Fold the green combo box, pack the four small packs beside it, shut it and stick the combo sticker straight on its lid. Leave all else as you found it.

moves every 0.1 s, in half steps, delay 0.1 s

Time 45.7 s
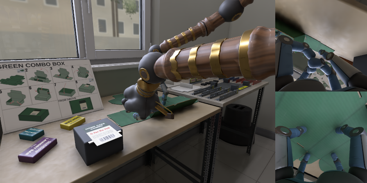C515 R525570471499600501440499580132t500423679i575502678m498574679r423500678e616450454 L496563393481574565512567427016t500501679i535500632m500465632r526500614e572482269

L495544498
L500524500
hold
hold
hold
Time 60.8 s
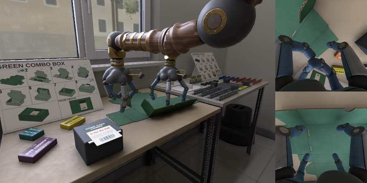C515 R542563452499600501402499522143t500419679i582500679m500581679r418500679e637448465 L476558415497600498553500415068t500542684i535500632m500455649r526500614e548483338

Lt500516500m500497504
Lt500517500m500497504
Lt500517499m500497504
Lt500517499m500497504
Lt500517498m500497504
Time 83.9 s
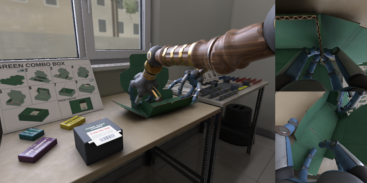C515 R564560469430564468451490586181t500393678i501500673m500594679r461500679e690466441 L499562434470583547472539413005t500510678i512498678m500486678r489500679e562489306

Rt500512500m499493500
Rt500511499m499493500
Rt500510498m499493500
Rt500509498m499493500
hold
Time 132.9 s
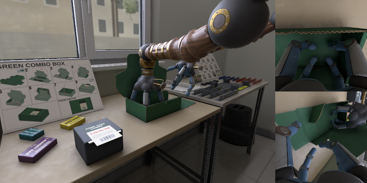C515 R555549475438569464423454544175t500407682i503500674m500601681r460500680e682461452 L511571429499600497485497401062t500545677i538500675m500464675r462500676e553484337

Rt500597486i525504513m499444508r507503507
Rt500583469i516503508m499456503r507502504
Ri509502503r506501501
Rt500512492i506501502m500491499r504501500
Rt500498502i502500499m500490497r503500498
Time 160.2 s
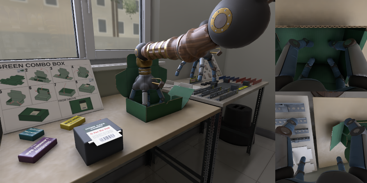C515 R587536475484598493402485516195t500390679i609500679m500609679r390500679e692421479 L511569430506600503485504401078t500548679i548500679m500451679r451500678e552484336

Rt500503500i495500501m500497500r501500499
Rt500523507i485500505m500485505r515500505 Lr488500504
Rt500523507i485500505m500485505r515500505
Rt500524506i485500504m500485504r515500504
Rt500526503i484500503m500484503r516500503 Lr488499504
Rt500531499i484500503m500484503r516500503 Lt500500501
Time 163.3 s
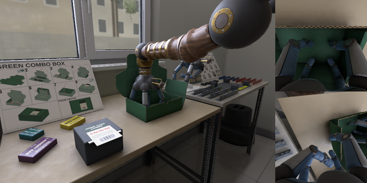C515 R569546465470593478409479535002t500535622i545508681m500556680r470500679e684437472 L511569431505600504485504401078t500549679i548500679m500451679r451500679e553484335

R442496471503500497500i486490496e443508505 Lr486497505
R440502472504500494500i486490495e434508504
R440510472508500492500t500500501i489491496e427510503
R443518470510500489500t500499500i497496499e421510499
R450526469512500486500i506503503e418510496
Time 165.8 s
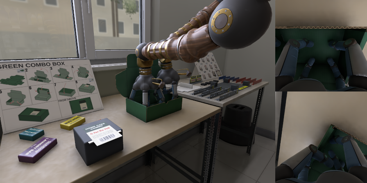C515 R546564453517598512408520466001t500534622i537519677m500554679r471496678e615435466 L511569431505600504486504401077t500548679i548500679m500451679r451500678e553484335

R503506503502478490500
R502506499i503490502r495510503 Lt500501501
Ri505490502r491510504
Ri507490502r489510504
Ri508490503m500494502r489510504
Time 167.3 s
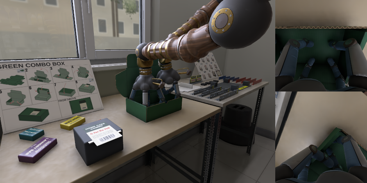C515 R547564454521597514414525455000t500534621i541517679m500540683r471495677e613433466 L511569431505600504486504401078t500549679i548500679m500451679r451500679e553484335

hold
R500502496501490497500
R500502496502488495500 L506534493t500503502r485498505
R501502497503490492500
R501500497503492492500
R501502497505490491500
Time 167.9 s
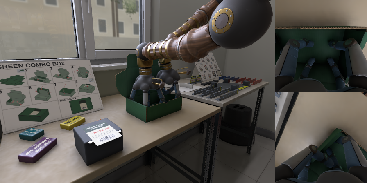C515 R547564454522596515416527453000t500534621i541518679m500540683r471495677e612433465 L511569431505600504486505401078t500549679i548500679m500451679r451500679e553484335

R501502497505490491500
R503502497505490491500
R504502498505492491500i495489498m500490498r498510502 Lr485497504
Ri494489498
Ri493489498m500490498r500510502
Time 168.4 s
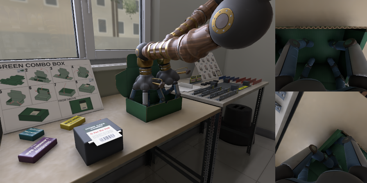C515 R548563455527595518418532453000t500534621i540522678m500535682r469495679e608433463 L511569431505600504486505401078t500549679i548500679m500451679r451500679e553484335

Rt500500501i491489498m500490498
Ri490489497m500492498r505510499
R499506498499492498500i488489497m500490497r509510497
R499510498497492499500 Lr485497503
R499512498496496502500
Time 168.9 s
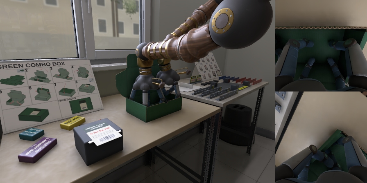C515 R548564454525595519418532452000t500534622i537521676m500527681r468494680e609433463 L511569431505600504486505401078t500549679i548500679m500451679r451500679e553484335

R499516498495498504500i501490503m500491497r504510498
R501518497493498505500i503490504m499488495r504510497
R500518496493498505500i504490504m498487494
R500520496492500508500t500500502i505490504m497487493 Lt500504501
R500522496490502511500t500498505i506490504m496488494r500510501
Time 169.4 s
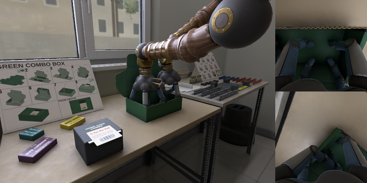C515 R547565454518597514414522454000t500536619i536516678m501522679r472494677e614434466 L511569431505600504485505401078t500548679i548500679m500451679r451500679e553484335

R501524497490502511500t500496508i506490503m495491495r498510503
R503528497490504511500
R503530497489506509500t500497507i498490498m501505502r500504500e524516500 Lt500503502
R501532497491504508500t500493510i498490498m503510504r501506499
R501530497495502504500t500493510i497490498m505514506r502508499
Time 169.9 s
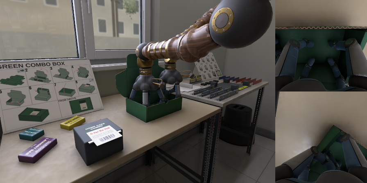C515 R546566453505600504409506459000t500537611i539508679m499520678r470498679e624436469 L511569431505600504485505401078t500549679i548500679m500451679r451501679e553484336

Ri496490497m501504502r502510498
Rt500493517i495490497m499497499r503510498
Rt500493524i494490498m498494498r503510499
R502522499503498497500
R501508497507500491500 Lr485496504
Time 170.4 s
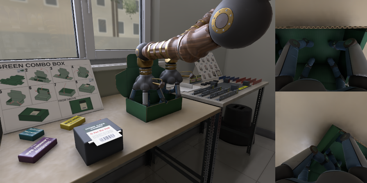C515 R546566453503600503408504460000t500535611i538505679m500524680r469497679e626437470 L511569431505600504485504401078t500549679i548500679m500451679r451500679e553484336

R501492497509504485500
R501486497503514497500t500499508i498493500m500499499r502504499
R501484497494526511500t500501503i498490500r503506498 Lr485496504
R502478499492534517500t500505497i498490500r505507498
R503472501493536514500t500502500i498490499r506507497e550500515
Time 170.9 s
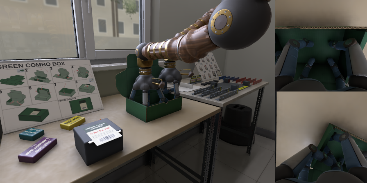C515 R546563453505600503403505475000t500534625i538499679m500522679r469500679e626437470 L511569431505600504486505401078t500549679i548500679m500451679r451500679e553485335

R497468499495536509500t500500499i497493499r507504498
R494462496499534503500t500499498i496499498r505500498
R497458493500534500500
R499462494500532500500i501508500r495494502
R500478496499520498500r492492503
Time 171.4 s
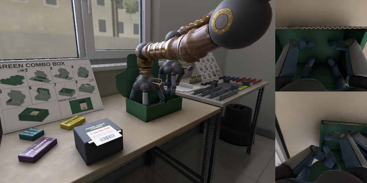C515 R546553452499600500400499509000t500535622i535495678m500522679r474503677e636437473 L511569431505600504486505401078t500549679i548500679m500451679r451500679e553484335

Ri503504501r495497502
Rr500501500
Rr502503499 Lt500504502
R499500498500500500500 L499500498500500500500
hold
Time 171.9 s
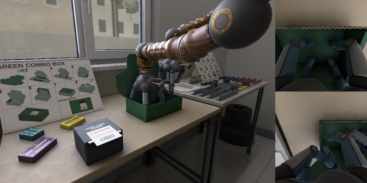C515 R546551452500600500401500515000t500535622i537500679m500522679r469499679e637437473 L511569430504600503486504401078t500549679i548500679m500451679r451499679e553484335

Lt500500501r489498503
Lt500497499r500500501
Lt500497498r502501500
R501492497t500480532i488500500m500503500r505500500 L502494495t500501498i503500500m500497500r501501499
R500470500t500439555i494500500m500509500r499500500 L509458490497500499500t500508499i509500500m500491500r495502498
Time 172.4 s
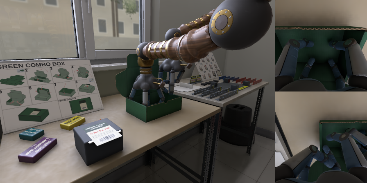C515 R546551452500600500401500515000t500534623i537500679m500522679r470500679e638437473 L511569431503600504486504401079t500549679i548500679m500451679r443497681e553485334

R509450507500498504500t500437547i501500500m500514500r493500500e518468523 L513420486494502502500t500512500i513500500m500488500r493502498
R537452521498496516500t500454523i506500500e565460535 L516406482m500490500r495501498
R559462531498494525500t500480506e614470531 L512412477r499501499
R557472536499482527500e616476522 L484442459498506501500
R540476542503468527500e594472516 L452476438498512501500
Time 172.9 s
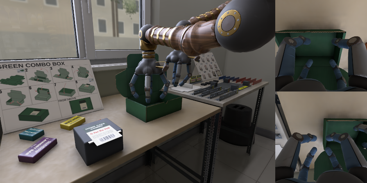C515 R554540457487599499401487510051t500465679i536500679m500536679r464500679e652429480 L513549426502600502484502401103t500561679i561500679m500439679r438500679e555486330

R522482541507458525500e567466515 L433496425499516498500
R510484539510454522500e548460514 L428500424499516498500
R508484538511452521500e535456515 L429500426500518500500
R509484540511450521500 L429498432500520500500
R509484542510450524500 L423498448501524502500
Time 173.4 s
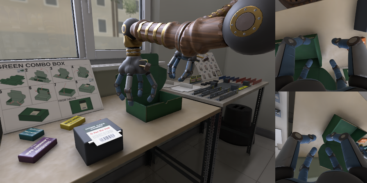C515 R558535468466594496411467468053t500464679i537500679m500536679r464500679e671419484 L495548407503600501468502405104t500561679i562500679m500439679r438500679e555487322

R511486541510450522500 L415500465499528503500
R509486535509456520500 L421502479499528503500
R505488531507464517500 L431502491500524500500
R504490524508468514500 L437500495500524500500
R505490522508470514500 L439498496501524502500
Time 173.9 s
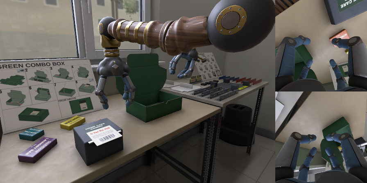C515 R560532479452587487439457434053t500464679i537500679m500536679r464500679e674405488 L475548401504600501446503416104t500561679i562500679m500439679r438500679e549486327

R507490521507472512500e535534485 L444500496502522504500
R507488521506472513500e556570469 L446500497501520502500
R506488519506470515500e559588459 L442500497501522502500
R505488526510464518500e548598451 L432500499501526502500
R505490531510460518500e533602446 L424502500501530502500
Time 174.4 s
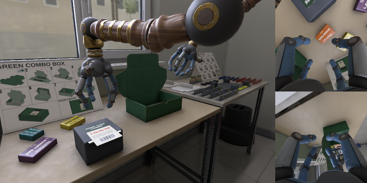C515 R561528485446582478466456417053t500464679i537500679m500536679r464500679e685414484 L458548400503600501428503430104t500561679i562500679m500439679r438500679e540482334

R503492523506472513500e513574460 L415502500501532502500
L407504497501536502500
R499498498503498501500 L406508490501538502500
L413516481501538502500
L442514482503526503500
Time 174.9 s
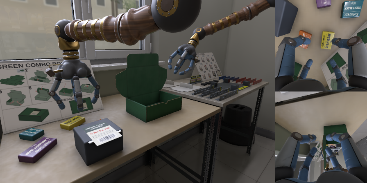C515 R561527489444578472484457411053t500464679i537500679m500536679r464500679e690428476 L434550400504600500409503458104t500561679i562500679m500438679r438500679e523474344

L478504490
L500500496
L504498498499500503500
hold
hold
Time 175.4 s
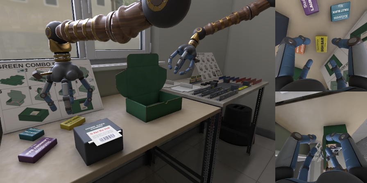C515 R562527489444578472484457411053t500464679i537500679m500536679r464500679e690428476 L429551398502600501406502466104t500561679i562500679m500438679r438500679e517471344

L503518497501500502500
L507542495500500504500
L507558495498500505500
L503560497
L501556497
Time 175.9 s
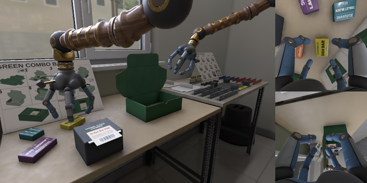C515 R561527489444578472484457411053t500464679i537500679m500536679r464500679e690428476 L430561398500600499406500466104t500561679i562500679m500438679r438500679e518472344

L501550497
L501532497
hold
hold
Lr499500500
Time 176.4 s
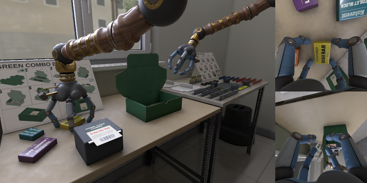C515 R561527489444578472484457411053t500464679i537500679m500536679r464500679e690428476 L430570398500600500406500466104t500561679i562500679m500438679r438500679e515470345

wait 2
Lt500496500i496500500m500504500r504500500
Lt500490500i490500500m500510500r510500500
Lt500488500i488500500m500512500r512500500
Lt500488500i488500500m500512500r512500500
Lt500499499i498500499m500502499r502500499
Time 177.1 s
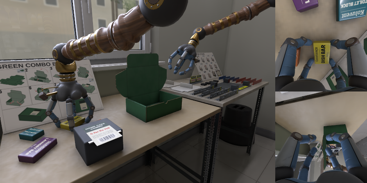C515 R561527489444578472484457411053t500464679i537500679m500536679r464500679e690428476 L430570398499600500406499466087t500553679i553500679m500447679r446500679e516470345

Lt500498498i494500498m499505498r505500498
Lt500494497i489501496m499510496r510499496
hold
Li491502497
Lr508498498
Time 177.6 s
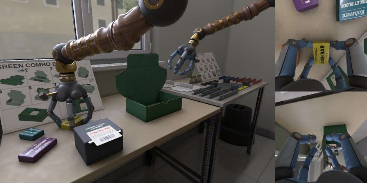C515 R561527489444578472484457411053t500464679i537500679m500536679r464500679e690428476 L430570398500600500406499466078t500549678i548499677m501452677r451501677e516470345

Li492503498
Li492504498
L501490497m498507498
L500464500r507497498
L500434500m497507498
L501414497
L513412499499494498500
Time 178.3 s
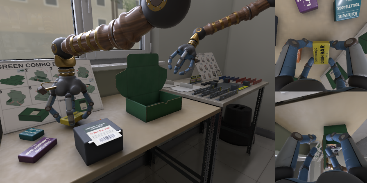C515 R561527489445578472484457411053t500464679i537500679m500536679r464500679e690428476 L429563398499600500406499466078t500549678i549499678m502452677r451501677e518472344

L540428511499480498500i492505497e531512506
L569450518499466498500
L591472513499460498500
L602486504499458498500
L608496497499460498500
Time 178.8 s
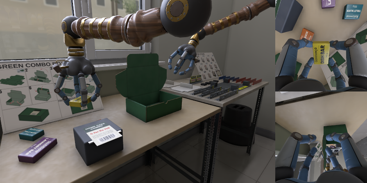C515 R561527489444578472484457411053t500464679i537500679m500536679r464500679e690428476 L443546401499600500416499446078t500549678i548499677m501452677r451501677e530478341

L608500497501460497500t500494498i492506498m496507498
L608504499501460497500
L608502503499460498500
L607502506499460498500
L607502510501460497500
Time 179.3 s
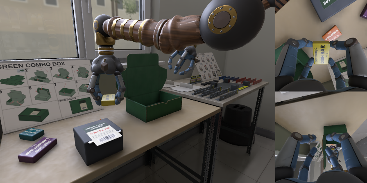C515 R561527489444578472484457411053t500464679i537500679m500536679r464500679e690428476 L472546401499600500442499419078t500549678i549500677m501452677r451501677e547485328

L604502518501464497500
L599500531499468498500
L592500545499472498500i492507497m495507498r507496498
L586500559501476497500
L582500565501478497500
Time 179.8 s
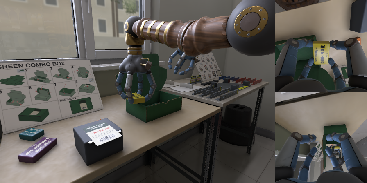C515 R562527489444578472484457411053t500464679i537500679m500536679r464500679e690428476 L499546408499600500472499404078t500549678i549500677m501452677r451501677e556487321

L581500567501482497500
L580504568502490499500
L574504570502494499500
L573506573
L565506565
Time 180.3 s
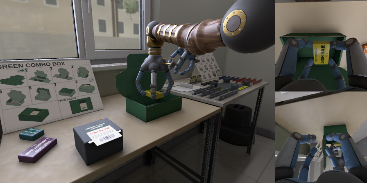C515 R561527489444578472484457411053t500464679i537500679m500536679r464500679e690428476 L521547427499600500486499401078t500550678i549500677m501453677r451501677e557486329

L537502534
hold
hold
hold
hold
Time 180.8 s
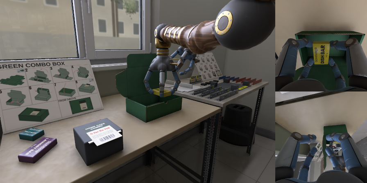C515 R561527489444578472484457411053t500464679i537500679m500536679r464500679e690428476 L530548437500600500486500401078t500550678i549500677m501453677r451501677e557485335

L502522510
L505546522t500493498i492508498m494506498
L504558520
L500558509
L498552501
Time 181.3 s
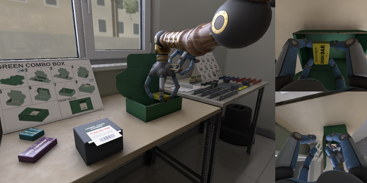C515 R562527489444578472484457411053t500464679i537500679m500536679r464500679e690428476 L531557440500600500486500401078t500550678i549500677m501453677r451501677e556484339

L499544498
L499536498
L499526498
L499512498
L500504496
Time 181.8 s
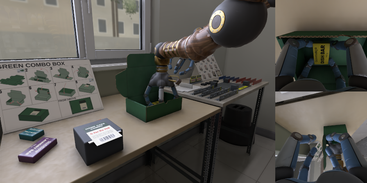C515 R561527489444578472484457411053t500464679i537500679m500536679r464500679e690428476 L530569441500600500486500401078t500550678i549501677m501453677r451501677e556483340

hold
hold
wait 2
Lt500497499i496504499m497503499r504498499
Lt500501500i499500500m500501500r501500500
Li501500500m500499500r499500500
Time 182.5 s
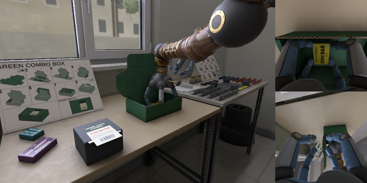C515 R561527489444578472484457411053t500464679i537500679m500536679r464500679e690428476 L530570441500600500486500401078t500550678i549500677m501452677r451501677e556483340

Lt500501500i502501500m500498500r498499500
Lt500502500i502501500m499498500r498499500
Lt500503500i503501500m499497500r497499500
Lt500507500i507501500m499492500r493499500
Lt500506501i507500501m499492501r493499501
hold
Lt500503501m499497501
